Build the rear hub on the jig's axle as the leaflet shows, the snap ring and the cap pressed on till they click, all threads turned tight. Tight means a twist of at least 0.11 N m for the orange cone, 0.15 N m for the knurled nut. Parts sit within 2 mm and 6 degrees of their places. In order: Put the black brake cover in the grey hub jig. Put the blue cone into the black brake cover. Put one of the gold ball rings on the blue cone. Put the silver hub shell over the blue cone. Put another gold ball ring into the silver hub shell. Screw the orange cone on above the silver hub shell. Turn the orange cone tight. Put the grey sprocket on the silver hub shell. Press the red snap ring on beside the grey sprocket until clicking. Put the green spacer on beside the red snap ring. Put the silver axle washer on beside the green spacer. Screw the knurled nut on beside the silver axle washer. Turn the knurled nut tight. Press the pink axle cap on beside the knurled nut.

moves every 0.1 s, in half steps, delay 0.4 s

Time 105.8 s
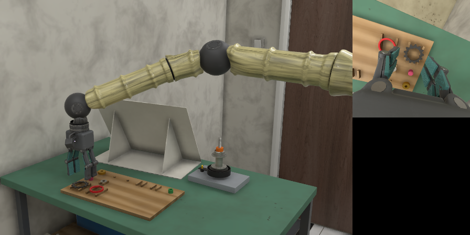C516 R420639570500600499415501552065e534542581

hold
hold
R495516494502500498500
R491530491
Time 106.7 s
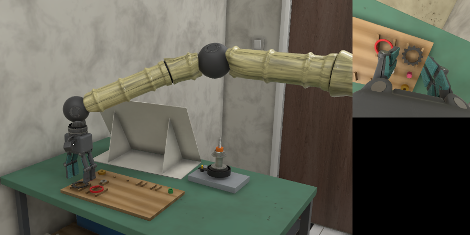C516 R419642570501600500415501552065e532545578

hold
hold
R502498500500500500478
hold
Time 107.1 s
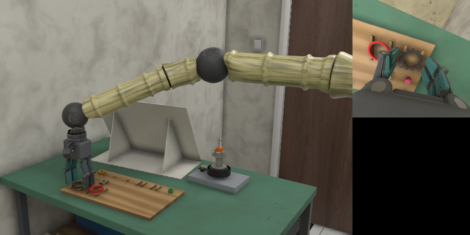C516 R418647570501600500415500552065e531548576

hold
hold
hold
hold
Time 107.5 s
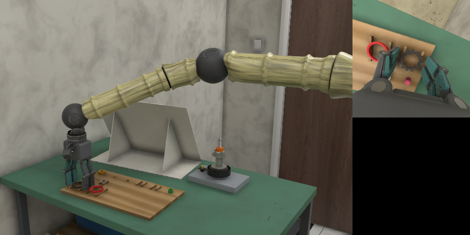C516 R418647570501600500414500552062e530548576

R500492498
R502482498
R514468496e515480525
R530458495500498500500e524462540
R555454492500496500500e543442560
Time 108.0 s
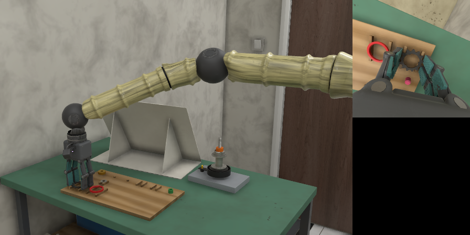C516 R418647570501600500414501552053e531548576

R583456485500494500500e554434574
R606462480498492500500e566436583
R620464479498490498500e575438582
R626466478498488496500e577448576
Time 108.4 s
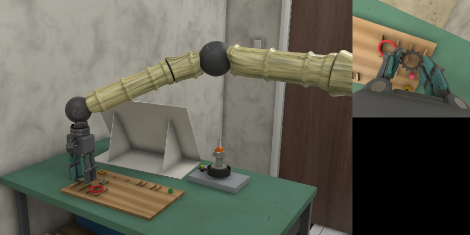C516 R421642569500600501414500551053e534543581

R626464476500490498500e578456570
R622466476500490498500e575462562
R620468479500490496500e573472556
R618468479500490496500e574478554
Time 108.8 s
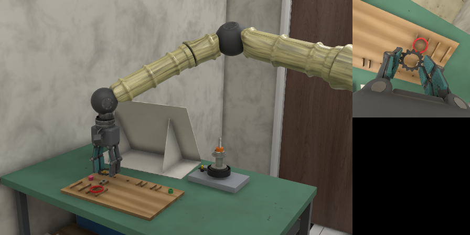C516 R442633565499600501411499546053e548528598

R620468479500490496500e576484552
R622466478500490498500e578488550
R623466482500490498500e582492549
R618466497500490496500e588504553
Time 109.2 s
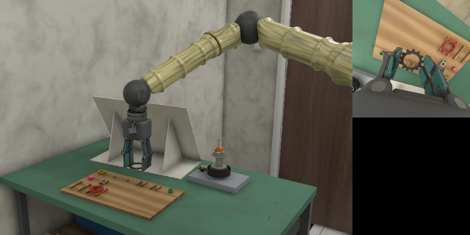C516 R472625559499600501408499538053e566520612

R610464516500490496500e596516554
R597462544500490498500e611530556
R588462565500490498500e623544557
R581466578500490498500e627564552
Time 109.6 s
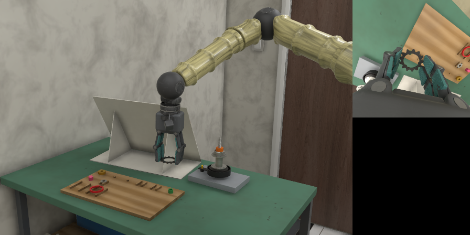C516 R498618555499600500405499531053e584517623

R575472582502492498500e624580545
R571484581e614594534
R565494575502496498500
R555502564
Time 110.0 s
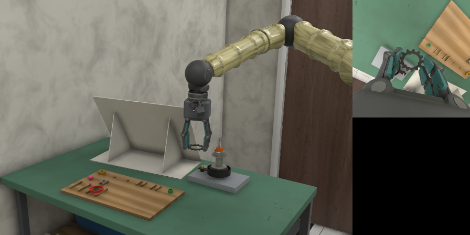C516 R517611563499600500403499525053e609524636

R544506550
R526506531
R512504515
R505500506
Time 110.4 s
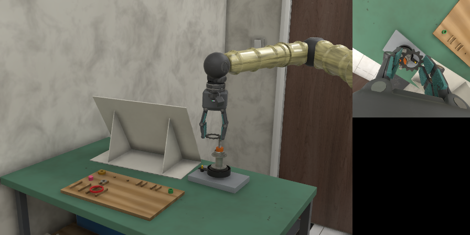C516 R534607581499600499402499520053e635544643

R502500502
hold
hold
hold
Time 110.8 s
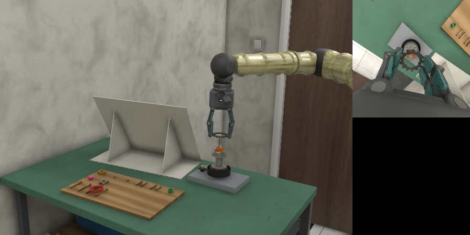C516 R540608586499600499402500520053e645555644

hold
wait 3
R500504498500500502500
R500512498503502506500
R502526498503502512500
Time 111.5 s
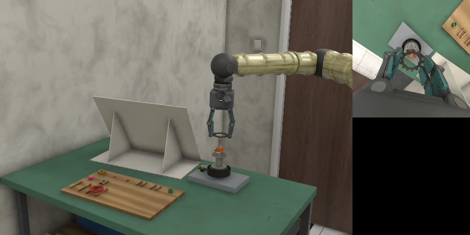C516 R540608587500600500402500520053e646555644

R504538498502500514500
R502542500501500510500
R500538500
R500528498500500502500
R500516498
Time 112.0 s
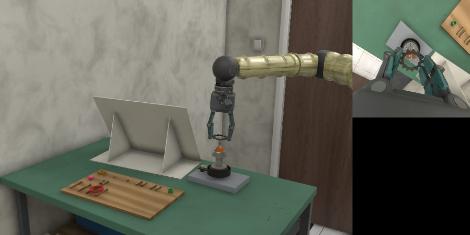C516 R540610587497600501402497521053e648557644

R502506498
hold
hold
hold
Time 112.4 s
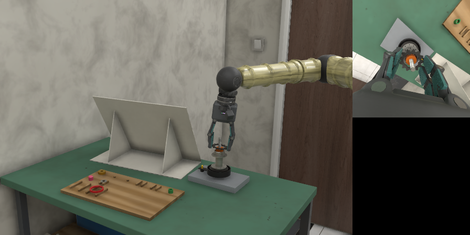C516 R540619587491600502403491521053e651561643

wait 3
R500502500
R500506500
R500508500
R500506498502500502500
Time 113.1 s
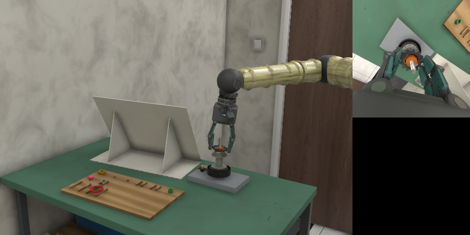C516 R540621587491600502403490521053e651561643

R498504498
hold
R496500500
R494500501500498498500
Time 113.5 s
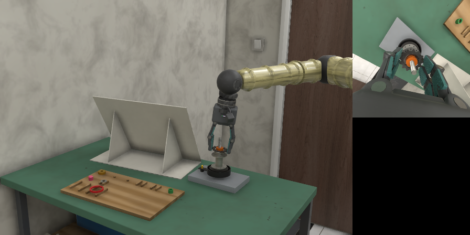C516 R540622587491600502403490521053e651561643

R494502501497498494500
R496504500499500490500
R498506500499502492500
R500506500500500496500
